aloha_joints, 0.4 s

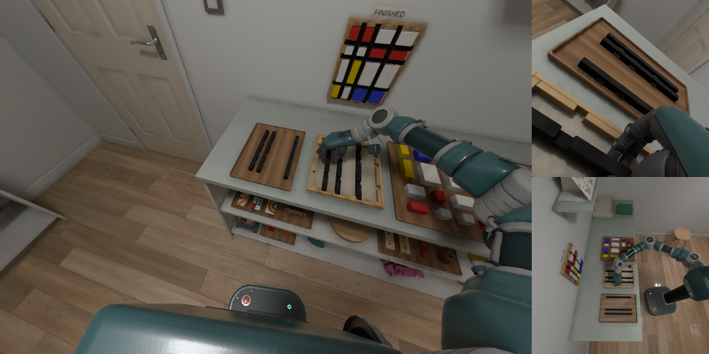R joints 79 47 -91 72 120 -59 -66, 602 -177 37, -1 2 -100, 20 98 2, 11, tips 14 33 124, 24 59 126, 6 60 125, -10 43 56, -22 42 51. Torso joints 644. Base. Camera 126 5 555, 58 7 -81, 12 -99 0
[1.375, 0.821, -1.590, 1.260, 2.098, -1.029, -1.143, 0.12, 0.014, 0.033, 0.124, 0.024, 0.059, 0.126, 0.006, 0.060, 0.125, -0.010, 0.043, 0.056, -0.022, 0.042, 0.051, 0.644, 0.000, 0.000, 0.000]

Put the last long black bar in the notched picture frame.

[1.361, 0.818, -1.587, 1.252, 2.097, -1.022, -1.153, 0.00, 0.017, 0.046, 0.120, 0.022, 0.052, 0.123, 0.006, 0.052, 0.121, -0.010, 0.043, 0.056, -0.022, 0.042, 0.051, 0.644, 0.000, 0.000, 0.000]
